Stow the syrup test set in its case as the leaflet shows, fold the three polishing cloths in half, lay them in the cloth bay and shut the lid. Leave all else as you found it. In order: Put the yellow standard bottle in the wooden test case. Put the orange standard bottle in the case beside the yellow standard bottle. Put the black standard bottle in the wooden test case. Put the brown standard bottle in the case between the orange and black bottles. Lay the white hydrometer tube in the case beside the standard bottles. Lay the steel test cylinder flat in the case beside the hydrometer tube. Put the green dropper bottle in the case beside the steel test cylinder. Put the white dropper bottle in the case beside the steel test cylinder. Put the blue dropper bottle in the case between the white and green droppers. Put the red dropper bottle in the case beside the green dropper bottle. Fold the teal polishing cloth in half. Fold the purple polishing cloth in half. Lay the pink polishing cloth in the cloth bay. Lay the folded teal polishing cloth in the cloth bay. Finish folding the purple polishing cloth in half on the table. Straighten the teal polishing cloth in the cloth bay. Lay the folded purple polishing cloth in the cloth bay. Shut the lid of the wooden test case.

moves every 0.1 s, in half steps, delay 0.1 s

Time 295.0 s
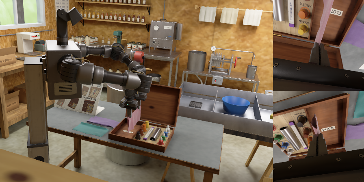C518 R499682657507598520406500535002e514598588 L514682697504599511406500535003e469582720

hold
hold
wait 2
R501502498 L499502502
R501506498 L502506501
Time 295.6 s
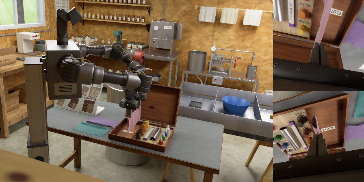C518 R499682657507598520406500535002e514598588 L514682697504599511406500535003e469582720

R501512496 L502512501
R503518497 L502518499
R503524497 L504524499
R504528495 L504528499
